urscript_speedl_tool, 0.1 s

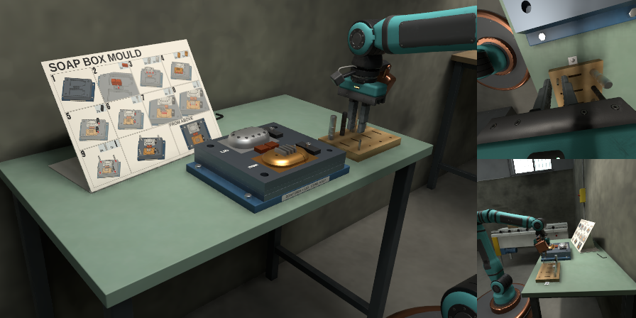R 317 417 1118, -1 100 -1, -65 0 76, 21. Camera 1332, 1 42 91, 100 -3 0

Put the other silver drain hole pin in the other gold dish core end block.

speedl(in_tool([-0.017, -0.011, 0.077, 0.00, 0.00, 0.00]), a=5)
rq_move(207)
